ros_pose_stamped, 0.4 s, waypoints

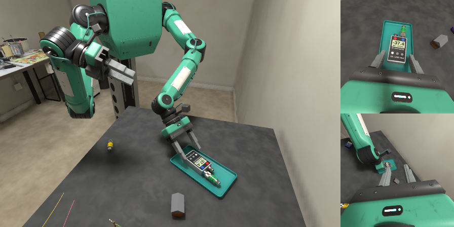R 580 -327 326, 66 62 -42, 64 -17 75, 38. L 733 -195 49, 76 1 -65, 1 -100 -1, 67. Camera 1036 -575 538, -62 56 -56, 66 75 1
right_pose: {position: {x: 0.5801, y: -0.3267, z: 0.3263}, orientation: {x: 0.550, y: 0.640, z: 0.533, w: 0.061}}
right_gripper: {position: 0.0381}
left_pose: {position: {x: 0.7327, y: -0.1946, z: 0.0485}, orientation: {x: -0.908, y: -0.004, z: -0.418, w: 0.006}}
left_gripper: {position: 0.0667}

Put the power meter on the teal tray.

right_pose: {position: {x: 0.5805, y: -0.3264, z: 0.3267}, orientation: {x: 0.550, y: 0.640, z: 0.533, w: 0.062}}
left_pose: {position: {x: 0.6974, y: -0.1967, z: 0.1185}, orientation: {x: -0.910, y: -0.004, z: -0.414, w: 0.001}}
